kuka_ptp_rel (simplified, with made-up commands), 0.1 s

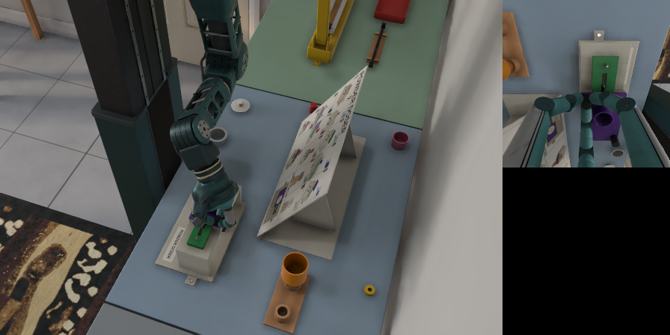R joints 85 -25 127 32 -79 125, 155 -187 129, 0 0 -100, -87 49 0, 13, tips 0 -15 152, 13 7 152, -13 8 152. Torso joints 786. Base. Camera 452 -787 1159, -21 58 -78, 94 34 0

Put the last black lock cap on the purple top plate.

GRIP(15.7)
SET_thumb({thumb_x 0.0, thumb_y -2.2, thumb_z -0.1})
SET_middle({middle_x -1.9, middle_y 0.5, middle_z 0.1})
